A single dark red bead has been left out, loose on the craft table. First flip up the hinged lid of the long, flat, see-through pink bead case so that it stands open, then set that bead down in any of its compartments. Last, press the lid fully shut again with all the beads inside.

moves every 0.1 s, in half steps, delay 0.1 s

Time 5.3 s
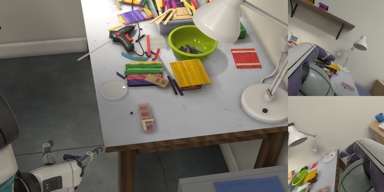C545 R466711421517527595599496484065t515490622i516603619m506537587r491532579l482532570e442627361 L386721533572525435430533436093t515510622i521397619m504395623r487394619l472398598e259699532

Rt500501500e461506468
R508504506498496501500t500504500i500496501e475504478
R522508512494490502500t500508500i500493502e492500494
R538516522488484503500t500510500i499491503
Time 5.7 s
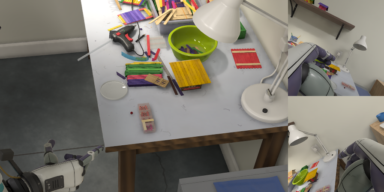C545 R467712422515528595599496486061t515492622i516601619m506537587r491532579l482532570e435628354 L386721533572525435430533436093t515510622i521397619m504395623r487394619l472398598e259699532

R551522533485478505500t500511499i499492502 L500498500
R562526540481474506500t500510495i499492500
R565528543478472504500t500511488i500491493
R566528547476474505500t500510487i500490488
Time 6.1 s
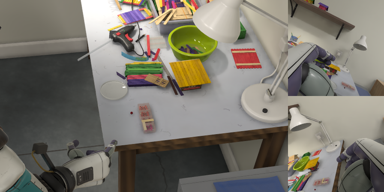C545 R479718430497539592600498504043t515506619i515590621m506537587r491532579l482532570e439628357 L386721533572526435430533436093t515510622i521397619m504395623r487394619l472398598e259699532

R565528550474476504500t501509489i502490485
R564528554473478502500t500505501i501492497m500499499r500499498
R561528559471480502500t500499500i500501500m500499500r500500499
R559528564470482498500t500502498i500500497
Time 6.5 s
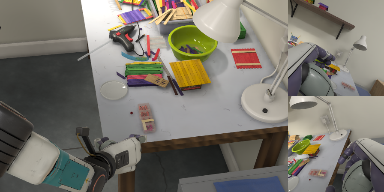C545 R492725441479555581597504522027t516516610i516579610m506536586r491531578l482532570e446633362 L386721533572526435430533436093t515510622i521397619m504395623r487394619l472398598e259699532

R554530570467484495500t500508497i501492496m500500499r500500498l500500499
R547532574467490493500t501520495i503478492m500499496r500499496l501500497
R542532573468494491500t500499499i500501498m500501500r500499500l500501501
R532528566472496490500t501496498i500505498r500500501
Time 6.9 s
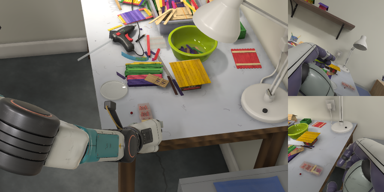C545 R503733456474573563595507531010t516526607i518567606m507535584r491531576l482532568e455642369 L386721533572526435430533436093t515510622i521397619m504395623r487394619l472398598e259699532

R522524554476500488500t500490500i498512500l500501502
R519520549479502485500m500500501l500500501
R513524552478504483500
R509532560476506482500i500501500
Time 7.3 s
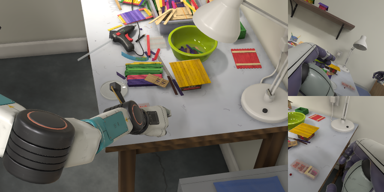C545 R508739468481586548595504531024t516518606i516578605m506537586r491531578l482532570e460654374 L386721533572526435430533436093t515510622i521397619m504395623r487394619l472398598e259699532

R505536565475508478500
R501538566474508476500
R496538564476510474500
R492538559477512473500e518558574
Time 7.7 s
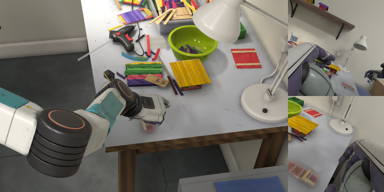C545 R509747481498595532596494526025t516518606i516579605m507536587r491531578l482532570e465666386 L386721533572526435430533436093t515510622i521397619m504395623r487394619l472398598e259699532

R487538554479512473500
R484536553481512472500
R481536549481512472500
R481532543484510474500
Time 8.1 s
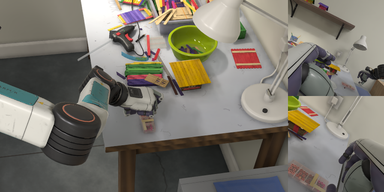C545 R508755493520597517595477519025t516518606i516579605m507536587r491531578l482532570e468679403 L386721533572526435430533436093t515510622i521397619m504395623r487394619l472398598e259699532

R483526534487508479500
R488520524489508484500
R494510514493504492500
R497504505499502496500
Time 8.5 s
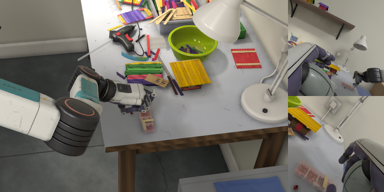C545 R505761499534594506592465516025t516518606i516579605m507536587r491531578l482532570e466689416 L386721533572526435430533436093t515510622i521397619m504395623r487394619l472398598e259699532

hold
R499500498500500500500
R500498500 L500500500
R498498501 L500500500
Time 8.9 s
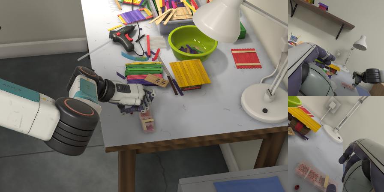C545 R505761499535593506592464515025t516518606i516579605m507536587r491531578l482532570e466690418 L386721533572526435430533436093t515510622i521397619m504395623r487394619l472398598e259699532

R498498501
R502506501499500502500
R510514505498500509500
R517524508499500517500
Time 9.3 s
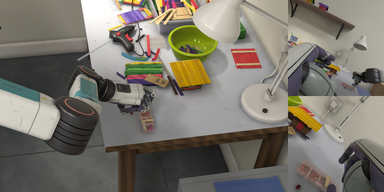C545 R505762500534594505593466516025t516518606i516579605m507536587r491531578l482532570e466690418 L386721533572525435430533436093t515510622i521397619m504395623r487394619l472398598e259699532

R522532510496500522500
R519534509496500522500e500498523
R513526509497498520500
R510520505498498513500
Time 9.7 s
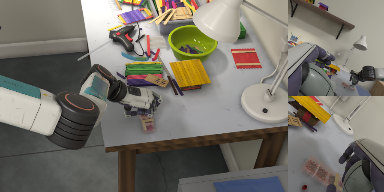C545 R509769502519598503597481516025t516518606i516579605m507536587r491531578l482532570e466690422 L386721533572526435430533436093t515510622i521397619m504395623r487394619l472398598e259699532

R505524503500500506500
R502526501499500504500
R502526499499500504500
R500518500
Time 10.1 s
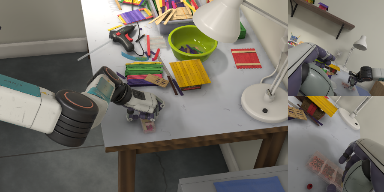C545 R510774503513599502598487517025t516518606i516579605m507536587r491531578l482532570e465692425 L386721533572526435430533436093t515510622i521397619m504395623r487394619l472398598e259699532

R499508498
hold
R497502497500500500500
R498502499t501498500
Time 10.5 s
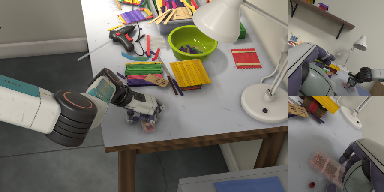C545 R510776503512599502598488517024t516518606i516579605m507536587r491531578l482532570e464692425 L386721532572525435430533436093t515510622i521397619m504395623r487394619l472398598e259699532

L501500502
R502502499t501502499i500497500
Rt501504498i500495500 L500500500
hold
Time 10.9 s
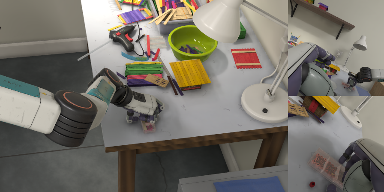C545 R510776503512599502598488517023t516519606i516577605m507536586r491531578l482532570e464692425 L386721533572525435430533436093t515510622i521397619m504395623r487394619l472398598e259699532

Rt501504498i501495500
Rt501505499i501495500 L498498499
Rt500501500i500499500
Rt500510498i501490496m500499498r500499497l501500499
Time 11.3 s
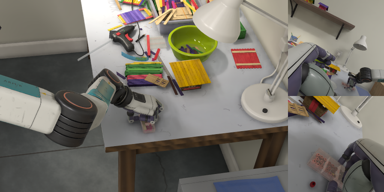C545 R510776503512599502598488517016t517523604i517573606m507536586r491531578l482532570e464693426 L386721533572525435430533436093t515510622i521397619m504395623r487394619l472398598e259699532

Rt501519493i503480490m500498496r500499496l502499496
Rt503527488i506474484m500498496r500499496
Ri505476486m500498496r500499496l502499496
R498500501501502502500t503528486i505476486m500498496r500499496l502499496
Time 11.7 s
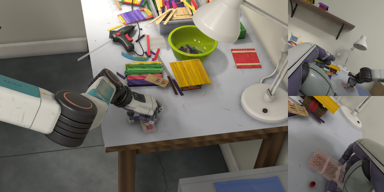C545 R510776503512599502598488517013t517524605i517570604m507534583r492530575l483531567e464693426 L386721533572525435430533436093t515510622i521397619m504395623r487394619l472398598e259699532

R496502499500506506500t503528484i504478488m500499496r500499496
R496504499498510509500m500499496r500499496l501499496
R494504500499512511500m500499496r500499496l501500496
R494504500500512513500m500499496r500499496l500500497
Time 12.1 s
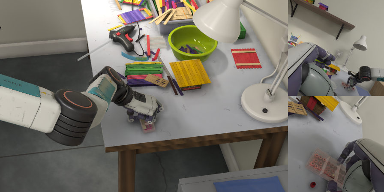C545 R509776502507600501599493512012t517524606i521570604m507533578r492529571l484530562e464693426 L386721533572525435430533436093t515510622i521397619m504395623r487394619l472398598e259699532

R492504500500512513500m500499496r500499496l500500498
R491504498499512511500m500499496r500499496l500500498
R491506498499512511500
R493506498499512511500t504528484m500500497r500500497l500501499
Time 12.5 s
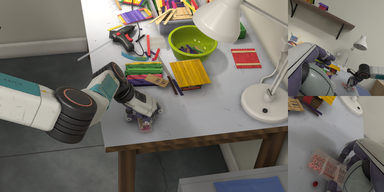C545 R508776502498600501600502503011t517524606i521570604m507532573r492528567l483530558e464693428 L386721533572525435430533436093t515510622i521397619m504395623r487394619l472398598e259699532

R493506498499510511500
R496504499497506505500
R498500499499502498500t504528482i500478489m500501498r500501497
R499500498501500496500t502516493i499488495m500500499r500500499
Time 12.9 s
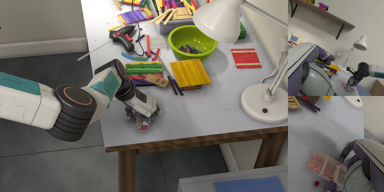C545 R507776502494600500600506497011t517524606i522569603m507532571r492528566l483531557e464693430 L386721533572525435430533436093t515510622i521397619m504395623r487394619l472398598e259699532

R499500498499500496500t499500500i501500500m500500501r500500501
Rt499499500i501500500
Rt499499500i501500500
Rt499499500i500500499
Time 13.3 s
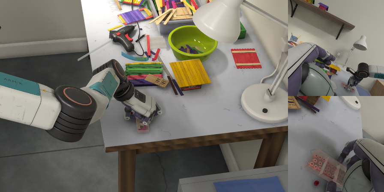C545 R507776502496600500600504497014t517523607i522571604m507532571r492528567l483531557e464693430 L386721533572525435430533436093t515510622i521397619m504395623r487394619l472398598e259699532

Ri500501500
Rt499497500i500503500r500500499
hold
hold
Ri498501501m500501506r500500503l499501504
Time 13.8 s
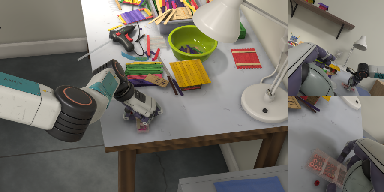C545 R507777502496600500600504497018t516520607i522574603m507532572r492528566l483531557e464693430 L386721533572525435430533436093t515510622i521397619m504395623r487394619l472398598e259699532

Rt500500499i497500501m500502509r499501506l499500508
Rt500501499i497501502m500503512l500500505
Ri497501501m500503509l500501508
Rm500503506r500501503
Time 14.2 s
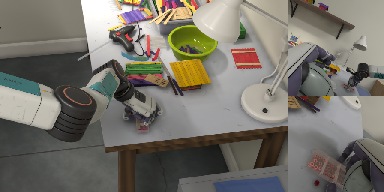C545 R507777502496600500600504497019t516520606i519575605m507534582r491529572l482531563e464693430 L386721533572525435430533436093t515510622i521397619m504395623r487394619l472398598e259699532

Rr500501503l500501506
R500496500i499500500r500501503
R499488498499500498500r500501502
R502484499501500502500m500500501r500501502l500501502
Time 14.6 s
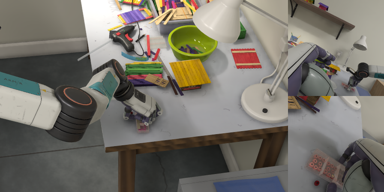C545 R507776502496600500600504497021t516520606i517575605m507536586r491530577l482532569e464693430 L386721533572525435430533436093t515510622i521397619m504395623r487394619l472398598e259699532

R504488499502500514500t501505499i501495499m500499500r500500499l500500501e508484500
R506492498500500523500t501510497i501490497m500498496r500499496l501500497
R506492498501500525500t500501499i500499500m500500501r499500500l500500501
R502492499500500521500t500503499i500497499m499500500r500500499l500500501
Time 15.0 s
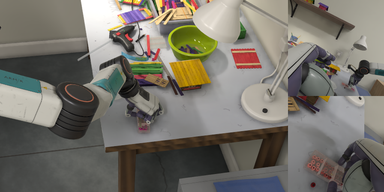C545 R507774502485599500599515497015t517523605i517572604m507535584r492530576l482532568e465690429 L386721533572525435430533436093t515510622i521397619m504395623r487394619l472398598e259699532

Rt500507498i501493498m500499497r500500497l501500498
R501498502501500502500t501508498r501499496
Rt501507497r500499496l502500496
Rt501505498i501496499m500499496r500499496l502500496
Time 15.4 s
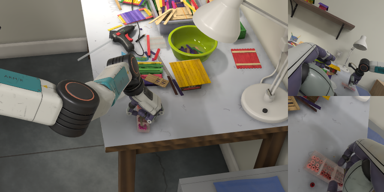C545 R507773502478598501598522497013t516524605i517570604m507534582r492530574l482532566e465690430 L386721533572525435430533436093t515510622i521397619m504395623r487394619l472398598e259699532

R500500500499498498500t501503498i500498500m500499496r500499496
R500502500500494492500t501502499i500499501m500499496r500499496l501499496
R501502502500492485500t500501499i500500501m500500497r500500496l500499499
R501502502501490481500m500501500r500500498l500500501
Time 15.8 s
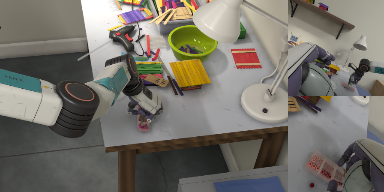C545 R507773502483598500598517500012t517524604i517570604m507533577r492529571l483531562e465690430 L386721533572525435430533436093t515510622i521397619m504395623r487394619l472398598e259699532

R501502502500490479500m500500501r500501500
R506500500500494473500t500500501m500500501r500500501l500500501
R510494499501498468500t500499500i500500499l501500500
R513488500502500466500i500501499
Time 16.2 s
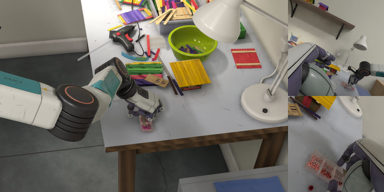C545 R509773503501600500600499505012t517524604i518570605m507533578r492530571l483531562e465691428 L386721533572525435430533436093t515510622i521397619m504395623r487394619l472398598e259699532

R511486501502500472500t500498500
R504490501502500485500t499497501i499504500m500501503r500500502l500500502
Rm500501504r500501503
Ri499503501m500501505l499501505
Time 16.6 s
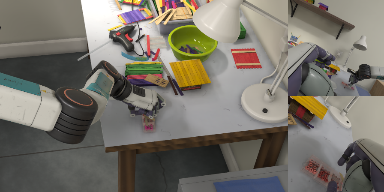C545 R512770503517599501598483505016t517522605i517573604m507534579r492529572l483531563e465692427 L386721533572525435430533436093t515510622i521397619m504395623r487394619l472398598e259699532

Rt500499500m500502505r499501503l499501506
R502502499499500498500m500502505r499501503l499501506
R504504501500496492500r499501503
R505506503500494487500
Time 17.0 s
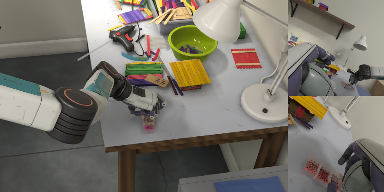C545 R512771503519598501598481505020t517521605i517575605m507536585r491531576l482532569e464692427 L386721533572525435430533436093t515510622i521397619m504395623r487394619l472398598e259699532

R505502503500496487500r500500501
R507498502500498487500
R504494501502500491500
R502494499502500493500
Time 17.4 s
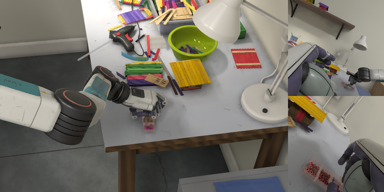C545 R514771503528596502596472508020t517521605i517575605m507536586r491531578l482532570e464694428 L386721533572525435430533436093t515510622i521397619m504395623r487394619l472398598e259699532

R504488499502500491500
R506484498500500492500
R508482500501500489500
R509482502502500487500e503494503
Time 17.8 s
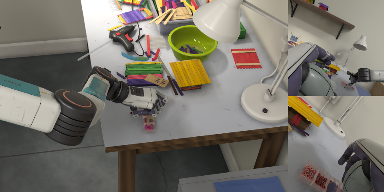C545 R515769503533594503594467508020t517520605i517575605m507536586r491531578l482532570e464694427 L386721533572525435430533436093t515510622i521397619m504395623r487394619l472398598e259699532

R510484499500502487500
R511486501500500492500
hold
hold
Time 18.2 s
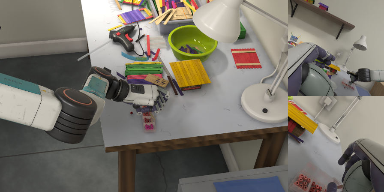C545 R517765504540592503591460508020t517520605i517575605m507536586r491531578l482532570e464693428 L386721533572525435430533436093t515510622i521397619m504395623r487394619l472398598e259699532

hold
R504498499501500498500
R510496499501500496500
R512496499
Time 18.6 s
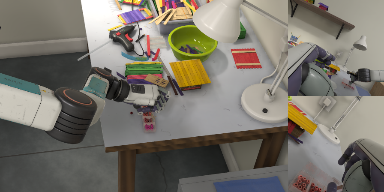C545 R518765504541591504591459507020t517520605i517575605m507536586r491531578l482532570e464693428 L386721533572525435430533436093t515510622i521397619m504395623r487394619l472398598e259699532

R511494501
R511494501
R513496500
R513496500
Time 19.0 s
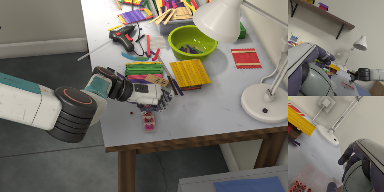C545 R521764504542591503590458508020t517520605i517575605m507536586r491531578l482532570e464692428 L386721533572525435430533436093t515510622i521397619m504395623r487394619l472398598e259699532

R513496500
R511498501
R506498500
R489496497499500504500
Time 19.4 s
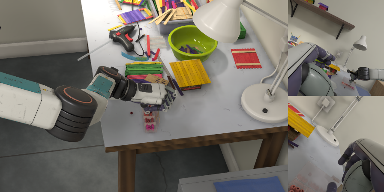C545 R523764504542591503590458507020t517520605i517575605m507536586r491531578l482532570e464692429 L386721533572525435430533436093t515510622i521397619m504395623r487394619l472398598e259699532

R467496493498500509500
R451502489500500513500
R445508489499500517500t500501499i500498500
R454518486497500520500t500501500i500499500
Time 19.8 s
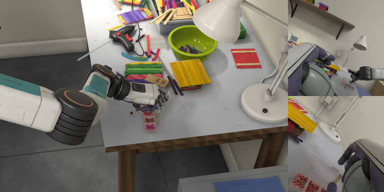C545 R515764502535594503593465508020t517520605i517575605m507536586r491531578l482532570e465692426 L386721533572525435430533436093t515510622i521397619m504395623r487394619l472398598e259699532

R464526485498500521500t500507498i501493498m500500499r500500498l501500499
R472536483498500521500t500508499i501491498m500499497r500499496l501500498
R482542482497500518500t501508498i501492499m500498496l501500497e501500496
R494516495498500509500t501507498i501494499m500498496r500499496l501500497
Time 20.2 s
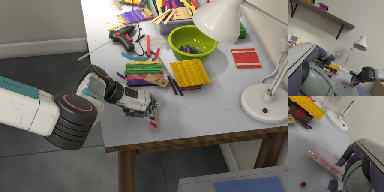C545 R507770499522598502597478508010t517527604i518568603m507536584r491531576l482532568e465691422 L386721533572525435430533436093t515510622i521397619m504395623r487394619l472398598e259699532

Rt500496500i499504502m499501503r500501502l500501502
Ri499505503m499501503r500501503
Rr500501503l500501502
Rm500501502l500500502
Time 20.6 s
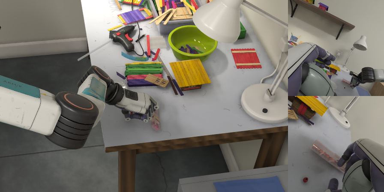C545 R507771499519598501598481508012t517526603i517570605m506535585r491531578l482532569e465691423 L386721533572526435430533436093t515510622i521397619m504395623r487394619l472398598e259699532

hold
hold
hold
hold
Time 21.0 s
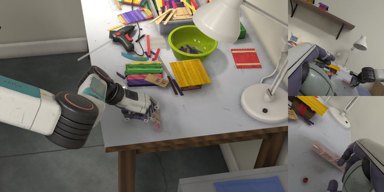C545 R507770499519598501598481508014t517524604i517571605m506536587r491532578l482532570e465691423 L386721533572526435430533436093t515510622i521397619m504395623r487394619l472398598e259699532

hold
hold
R498500499501500502500
R493500498
